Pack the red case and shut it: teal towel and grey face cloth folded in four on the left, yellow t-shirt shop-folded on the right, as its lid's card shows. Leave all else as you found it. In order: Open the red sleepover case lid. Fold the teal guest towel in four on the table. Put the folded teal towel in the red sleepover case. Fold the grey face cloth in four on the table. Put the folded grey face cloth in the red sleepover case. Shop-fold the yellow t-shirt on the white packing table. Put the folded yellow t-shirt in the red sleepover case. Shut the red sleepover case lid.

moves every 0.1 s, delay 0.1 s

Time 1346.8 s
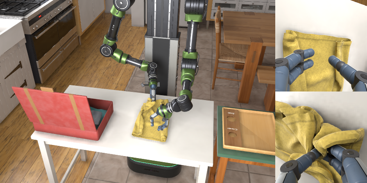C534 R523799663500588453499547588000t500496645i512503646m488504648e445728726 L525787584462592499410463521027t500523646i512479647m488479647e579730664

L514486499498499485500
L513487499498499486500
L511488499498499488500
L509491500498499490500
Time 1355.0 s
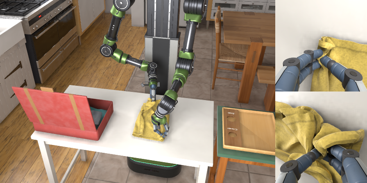C534 R523799663500588453499547588000t500496645i512503646m488504648e445728726 L534802582524597494405525518000t500506646i512495648m488494647e572727660

L492490502496500485500
L491491502496500484500
L489493503496501484500
L488493503496501483500
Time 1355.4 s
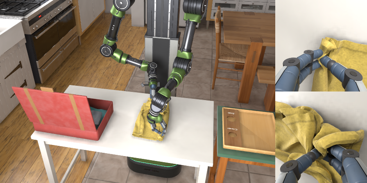C534 R523799663500588453499547588000t500496645i512503646m488504648e445728726 L532799582539592490410540517000t500506646i512495648m488494647e568727660

L486494503496501483500
L486495504496501484500
L485497504497501485500t500469479
L484499505497501486500
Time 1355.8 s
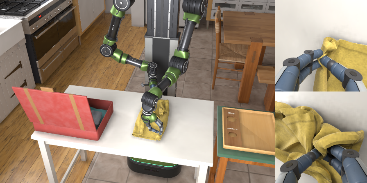C534 R523799663500588453499547588000t500496645i512503646m488504648e445728726 L528797583556582486419557516000t500506646i512495648m488494647e560724657

L484502504497500487500
L485505504497500489500
L487507503498500491500
L489507503498500493500
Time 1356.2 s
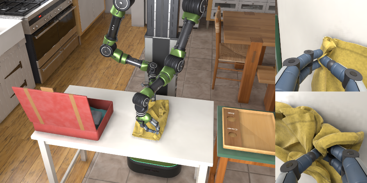C534 R523799663500588453499547588000t500496645i512503646m488504648e445728726 L523798584566574484428567514000t500506646i512495648m488494647e553720654

L492506503
L494505502499500497500
hold
hold
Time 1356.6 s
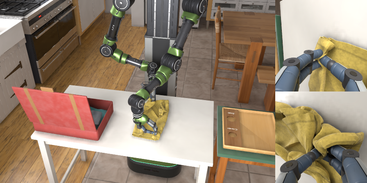C534 R523799663500588453499547588000t500496645i512503646m488504648e445728726 L521800584569571483431571513000t500506646i512495648m488494647e549717652

hold
hold
L500499501
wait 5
R499500501
R498500502
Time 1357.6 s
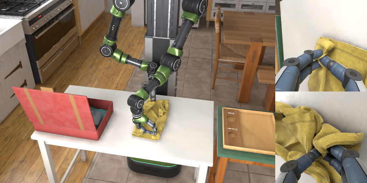C534 R523799663500588453499547588000t500496645i512503646m488504648e445728726 L521800584569570483431571513000t500506646i512495648m488494647e548717651

R496501502
R494501503
R493502503
R493502504
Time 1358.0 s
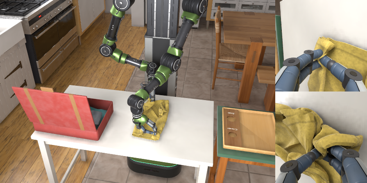C534 R521800664500588453499547588000t500496645i512503646m488504648e444727727 L521800584569570483431571513000t500506646i512495648m488494647e548717651

R494502503
R495501503
hold
hold
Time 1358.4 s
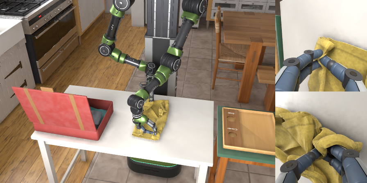C534 R519800664500588453499547588000t500496645i512503646m488504648e443727727 L521800584569570483431571513000t500506646i512495648m488494647e548717651

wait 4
R501500501
hold
hold
R501499502t500526483i500480488m500476486 Lt500473482i500524486m500521487
R501498502t500510493i500495495m500492494 L500498501t500489492i500508493m500507494
R501498503t500490499i500511499m500510498 L500497501t500509499i500491498m500491499
R501497502t500483500i500517500m500515499 L499496501t500516500i500485499m500485500
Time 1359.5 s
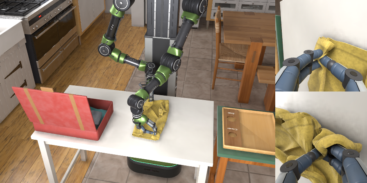C534 R519800665500588453499547588000t500495645i512504646m488504647e442726727 L521800584569570483431571513000t500506645i512494647m488494646e548717651

R502497502t500481502i500517501m500518500 L500496501t500519502i500483501m500484501
R502497502t500488501i500510501m500512500 L500496501t500511501i500490501m500490501
Rt500496500m500505500 Lt500503500m500497500
hold
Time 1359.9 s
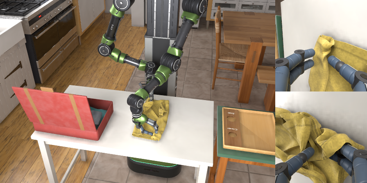C534 R519800665500588453499547588027t500477645i512521646m488521646e442726726 L520799584569570483431571513027t500523645i512479646m488479647e548717651

Rt500504500i500498500m500498500 Lt500499500
Rt500509497i500493498m500493498
R500500501t500514495i500489497m500489497
Rt500511496
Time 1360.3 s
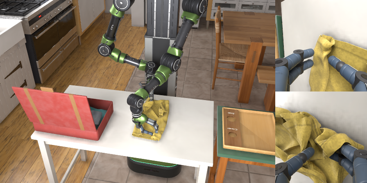C534 R519799665500588453499547588022t500481645i512519646m488520646e442726726 L520799584569570483431571513026t500522645i512479647m488479646e548717651

Rt500503500i500496500m500496500
Rt500489505i500508503m500508503
Rt500488504
hold
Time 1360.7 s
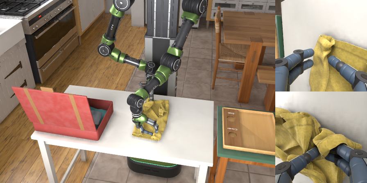C534 R519799666500588453499547588010t500487643i512513645m488514645e442726726 L520799584569570483431571513026t500522645i512479647m488479646e548717651

hold
Ri500502500
hold
R501499502 L499499501
R502498504 L497498502
R502497508501500500500 L493496503
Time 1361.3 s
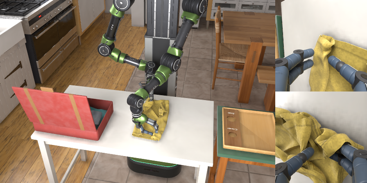C534 R519799666500588453499547588025t500478645i512521647m488520647e442726726 L520799584569570483431571513026t500522645i512479647m488479646e548717651

R502496511 L489494504
R502494515502501499500 L486491505500500501500
R502491518503501499500 L485486506500500502500
R502488518504502499500 L487483507501501505500
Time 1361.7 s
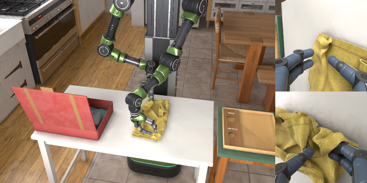C534 R520798669500589454499546589026t500478645i512521647m488520647e440726724 L517797585569571483431571513026t500522645i512479647m488479646e547716652

R501487516 L491481509501501509500
R500487512503501500500 L496481511502502513500
R500488509503501500500 L501482512502502515500
R499488507 L504483514502502515500
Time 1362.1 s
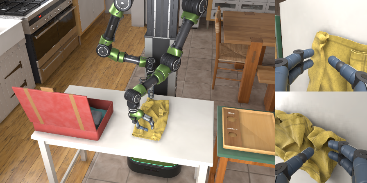C534 R520795673500590457501543590026t500478645i512521647m488520647e439725722 L513793587563576483426565515026t500522645i512479647m488479646e550719655

R498488505502501499500 L505483515502502515500
R496486504502501499500 L507484518502502515500
R493486503503501499500 L509484520502502515500
R492485502 L511485523503502515500
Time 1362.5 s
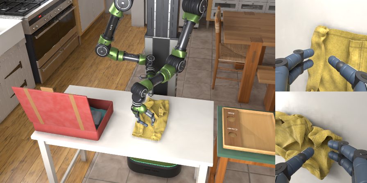C534 R519791675501591459502541591026t500478645i512521647m488520647e437724721 L514788592550585483417552518026t500522645i512479647m488479646e558725662

R491486502503501500500 L513486523502501514500
R490486501502501500500 L515487523502501513500
R490487500 L516488523502501511500
R489488500502501499500 L518490523502501510500
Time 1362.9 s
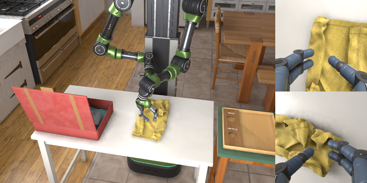C534 R516787675501592462503538592026t500478645i512521647m488520647e433723723 L517784598536592485410538520026t500522645i512478647m488479646e568730670

R488490499 L518491523502501509500i500501500
R488490498 L519492523501501508500
R488491498501500500500 L520493522501501507500
R488491497 L520494522501501507500
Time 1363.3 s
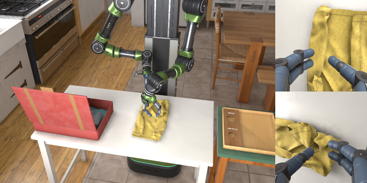C534 R513784675501593464504536593026t500478645i512521647m488520647e430720726 L522781605526596486407528522026t500522645i512479646m488479646e575732678

R488491496501500500500 L521495521501500506500
R487492496501501500500 L521496522501500505500
R488492495 L521497521501500504500
R488493495 L520498520501501504500
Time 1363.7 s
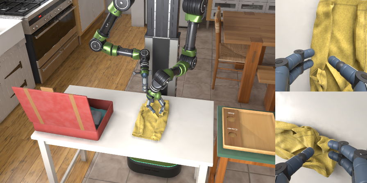C534 R509781674501594465504535594026t500478645i512521647m488520647e427718730 L528780611519597486405522523026t500522645i512479646m488479646e581734686

R490494495 L517498518
R491496496500500500500 L514498515
R494497497 L511499511500500501500
R495498498 L508500508500500501500
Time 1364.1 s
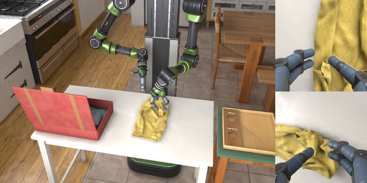C534 R505779672501594465505535594026t500478645i512521647m488520647e426716735 L533779617515598487405518524026t500522645i512479646m488479646e586734693

hold
R499499500
hold
hold
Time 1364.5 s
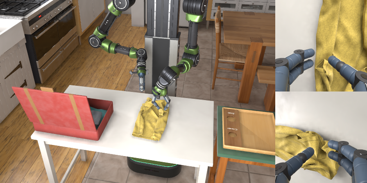C534 R504779671501594465505534594026t500478645i512521647m488520647e426716738 L535779619515598487404517524026t500522645i512479646m488479646e587734695

B498500500
B489500500
L501499501 B475501501
R501499503500500500500 B464501501
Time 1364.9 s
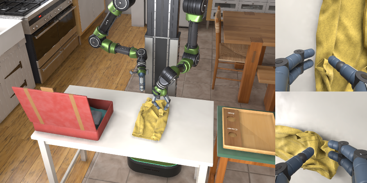C534 R504779673501594466505534594026t500478645i512521647m488520647e426716739 L535780620515598488404517524026t500522645i512479646m488479646e587734696

R502498506 B462501501
B472500501
hold
hold
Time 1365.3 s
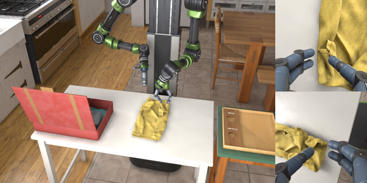C534 R509778689501594465504535594026t500478645i512521647m488520647e429715751 L540778636514598486404517523026t500522645i512479646m488479646e591734710

hold
hold
hold
hold
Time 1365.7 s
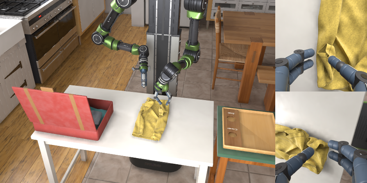C534 R508779685502594466505534594026t500478645i512521647m488520647e430716752 L539780632515598488404517523026t500522645i512479646m488479646e591734710

hold
hold
hold
hold
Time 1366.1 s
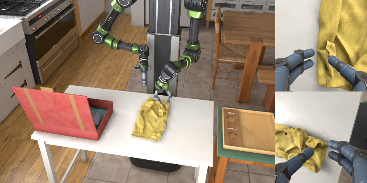C534 R508779687501594466505534594026t500478645i512521647m488520647e430716752 L539779634515598487404517523026t500522645i512479646m488479646e591734710

hold
hold
hold
R501500498t500497500i500502500m500503500 Lt500503500i500497500m500497500
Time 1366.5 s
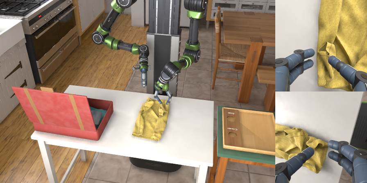C534 R508779686501594466505534594026t500478645i512521647m488520647e430716752 L539779634515598487404517523026t500522645i512479646m488479646e591734710

R501500493501501501500t500490500i500510500m500511500 Lt500512500i500488500m500489500
R500501486502502501500m500510500 L501501501500500501500t500519500i500480500m500481500
R500501481502504501500 L501502501t500516500
R500503476503505501500 L501503502501500502500
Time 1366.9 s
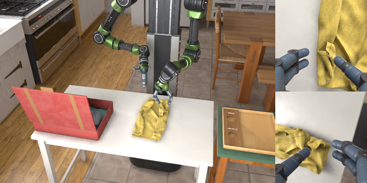C534 R508779684500594467505533594043t500470645i512529647m488529647e432716755 L539779634514598487404517523053t500536645i512466647m488466647e591734710

R501504472503506501500 L501505502501500502500
R500506469504507501500 L501507502501500503500
R500508467504507501500 L500509502501500503500
R500510467504508500500 L500510502502500504500
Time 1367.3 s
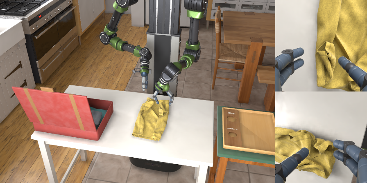C534 R508781675498596471511529595046t500468645i512531647m488531647e443720761 L539781634512599488404515524065t500542645i512459646m488460646e591734711

R500511468504509500500 L500511502502500504500
R500513469504510500500 L500513503502500504500
R501514470504511500500 L500514503502499505500
R501516471504512498500 L500516503502499505500
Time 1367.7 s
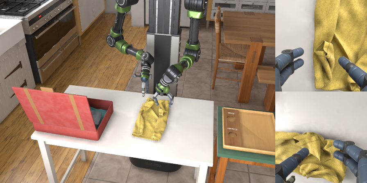C534 R508785665495597476521524595046t500468645i512531647m488531647e458727759 L539785635508599491403510524065t500542645i512459646m488459646e592734712

R501518473505513497500 L500517503503500506500
R501522476505512497500 L501521504503500505500
R500525480504510497500 L501523503503500505500
R500526486 L501524503502500504500
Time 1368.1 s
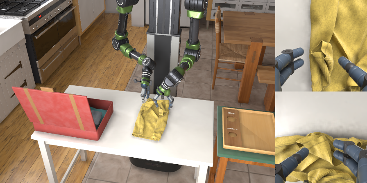C534 R508791657495598482534519592046t500468645i512531647m488531647e467730753 L539791636502600494403504524065t500542645i512459646m488459646e592734713

R499525492 L500523503501500504500
R500520496 L500519502
R499516499 L500515502
hold
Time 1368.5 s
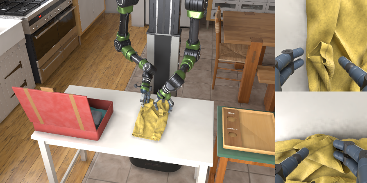C534 R508798655495598483537518591046t500468645i512531647m488531647e469731751 L539797636499600495403500524065t500542645i512459646m488459646e592734713

R500505500500500500500
hold
hold
hold
R499501501502500499500 L500501501
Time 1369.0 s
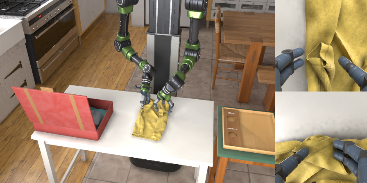C534 R508800654496598483537517591046t500468645i512531647m488531647e470731750 L539799636499600495403500524065t500542645i512459646m488459646e592734713

R499502500505500498500
R498503500507500498500 L500502501
R498504500509500498500 L500502501
R498504500509500498500 L500502501
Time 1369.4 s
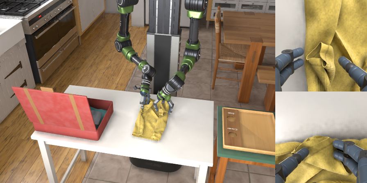C534 R508800654497599488537512592046t500468645i512531647m488531647e471732749 L539799636499600495403500524065t500542645i512459646m488459646e592734713

R498504500509500498500
R499502500506500498500 L500501501
hold
hold
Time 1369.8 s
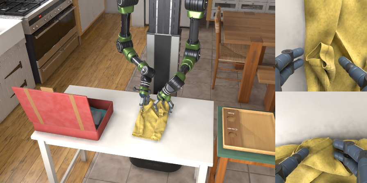C534 R507802654499600496537504593046t500468645i512531647m488531647e473732747 L539800636499600495403500524065t500542645i512459646m488459646e592734713

R500500501
hold
hold
L500499501
hold
R499500501 L499499501
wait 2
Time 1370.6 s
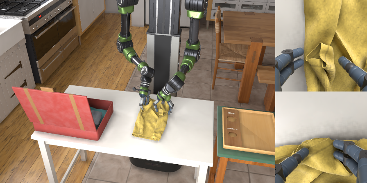C534 R507802654500600497537503593046t500468645i512531647m488531647e473732747 L538800636499600495403500524065t500542645i512459646m488459646e592734713

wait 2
Rt500505500i500495500m500495500 Lt500495500i500505500m500505500
R500500501
Ri500494500m500495500 Lt500495500i500505500m500505500
Rt500504500i500494500m500495500 Lt500495500i500505500m500505500
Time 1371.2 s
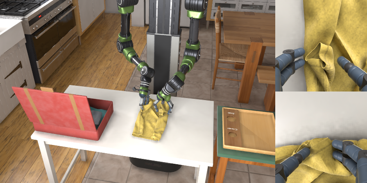C534 R507802654500600497537503593039t500472645i512528647m488528647e473732747 L538800636499600495403500524059t500538645i512462647m488463646e592734713

Rt500504500i500494500m500495500 Lt500495500i500505500m500505500
Rt500504500i500494500m500495500 Lt500495500i500505500m500505500
Rt500504500i500494500m500495500 Lt500495500i500505500m500505500
Rt500504500i500494500m500495500 Lt500495500i500505500m500505500
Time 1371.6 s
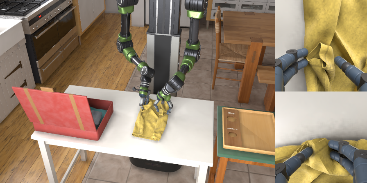C534 R507802654500600497537503593028t500476645i512520647m488522647e473732747 L538800636499600495403500524047t500532645i512468647m488469646e592734713

Rt500504500i500494500m500495500 Lt500495500i500505500m500505500
Rt500504500i500494500m500495500 Lt500495500i500505500m500505500
Rt500504500i500494500m500495500 Lt500495500i500505500m500505500
Rt500504500i500494500m500494500 Lt500495500i500505500m500505500
